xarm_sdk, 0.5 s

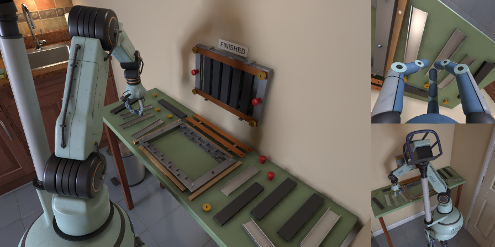R 332 351 76, 0 -1 -100, 3 100 -1, 12, tips 0 -19 145, 10 6 144, -10 6 144. Base. Camera -67 -503 677, 50 63 -59, 78 -63 -2
arm.set_servo_cartesian([331.7, 350.8, 76.0, -179.7, -0.1, 178.5])
arm.set_gripper_position(73)
arm.move_thumb(0.0, -19.3, 144.9)
arm.move_index(9.8, 5.8, 144.3)
arm.move_middle(-10.1, 6.0, 144.3)
base.move(0.0, 0.0, 0.0)

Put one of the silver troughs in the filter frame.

arm.set_servo_cartesian([331.6, 367.3, 67.2, -180.1, 0.0, 178.5])
arm.set_gripper_position(98)
arm.move_thumb(0.0, -16.8, 146.2)
arm.move_index(14.7, 8.6, 146.3)
arm.move_middle(-14.5, 8.9, 146.3)
base.move(-0.2, 0.2, 0.0)
